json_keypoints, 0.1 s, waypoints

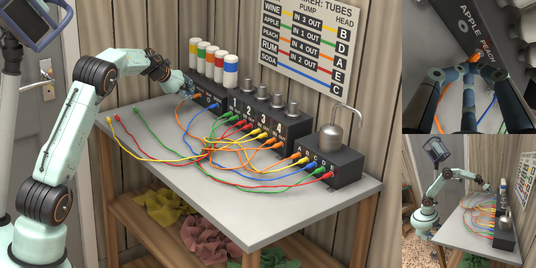R 672 298 59, 73 3 -68, 33 -89 31, 0, tips 0 -7 146, 5 3 147, -6 3 147. Base. Camera -454 -1343 975, 51 71 -48, 82 -58 1
{"arm": {"points": [584.5, 293.6, 140.8, 668.8, 306.6, 55.7, 675.5, 288.8, 62.0], "thumb": [0.0, -6.6, 146.5], "index": [5.1, 3.2, 146.9], "middle": [-6.2, 3.0, 147.4]}, "base": [0.0, 0.0, 0.000]}

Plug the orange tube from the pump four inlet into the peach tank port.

{"arm": {"points": [591.6, 291.5, 141.5, 675.8, 305.9, 56.7, 682.5, 288.0, 62.6], "thumb": [0.0, 0.3, 143.2], "index": [-4.0, -2.3, 141.3], "middle": [3.7, -2.5, 141.6]}, "base": [-0.1, 0.4, 0.000]}
